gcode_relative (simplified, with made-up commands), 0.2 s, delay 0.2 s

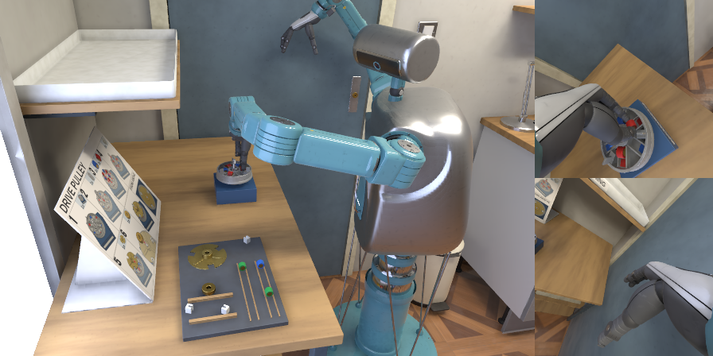R 418 -366 383, 0 0 -100, 100 0 0, 96, tips 15 -12 123, 21 106 124, 4 106 125. L 522 39 104, -5 16 -99, -40 90 17, 6, tips 15 -31 124, 16 -59 126, 7 -44 64. Base. Camera 215 1153 694, 17 -86 -48, -98 -21 2

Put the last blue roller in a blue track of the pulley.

T2 G91 G1 X-0.4 Y0.9 Z8.9 A-0.2 B0.1 C0.0 S7.5
T2 M100 (thumb) -0.2 -1.2 0.0
T2 M100 (index) -0.2 -0.9 0.0
T2 M100 (middle) 0.0 -0.2 4.8
